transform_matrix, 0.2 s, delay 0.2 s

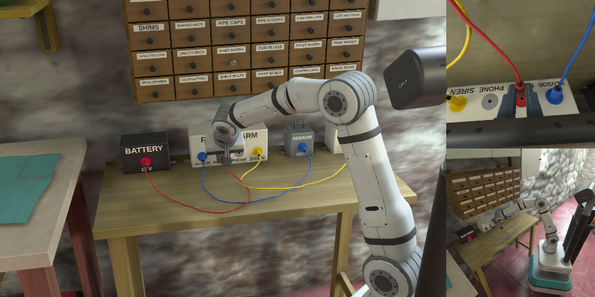R 667 -20 48, 49 -31 -82, 54 84 1, 13. Base. Camera -293 785 694, 69 -58 -44, -66 -75 -3
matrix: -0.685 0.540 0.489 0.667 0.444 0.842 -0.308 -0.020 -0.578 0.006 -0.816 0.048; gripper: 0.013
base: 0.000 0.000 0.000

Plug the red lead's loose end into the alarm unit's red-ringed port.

matrix: -0.680 0.550 0.485 0.680 0.451 0.835 -0.314 -0.028 -0.577 0.006 -0.816 0.048; gripper: 0.000
